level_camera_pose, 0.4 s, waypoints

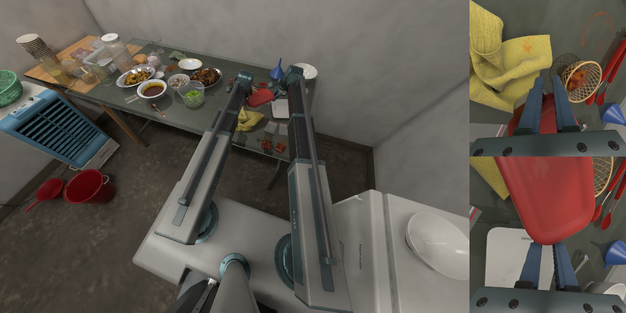R 239 661 784, -14 91 40, -8 -41 91, 15. L 52 661 752, 2 91 42, -16 -41 90, 15. Camera 760, 0 87 49, 100 0 0
R560665446486591540492459591015 L513665438502591542484459590015

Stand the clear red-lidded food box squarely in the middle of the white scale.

R581665443495591542513459590014 L539665445514590540503459591014
